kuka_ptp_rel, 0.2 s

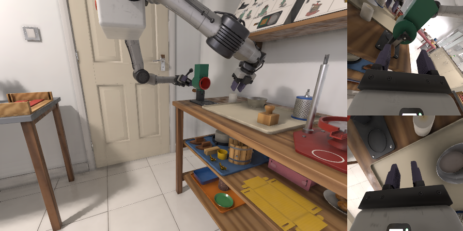R joints 47 29 -60 73 81 -73 -50, 565 -140 849, -8 49 -87, 98 -13 -16, 28. L joints 6 13 10 80 102 -97 -61, 437 220 864, 8 -100 1, -86 -7 51, 62. Torso joints 406. Base. Camera -23 -861 953, 29 91 -29, 95 -30 0

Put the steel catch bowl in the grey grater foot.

R: PTP_REL {A1 2.31, A2 1.38, A3 -3.61, A4 1.36, A5 -9.88, A6 2.57, A7 -4.82}
L: PTP_REL {A1 -0.05, A2 -0.02, A3 0.00, A4 0.04, A5 0.00, A6 0.01, A7 0.00}
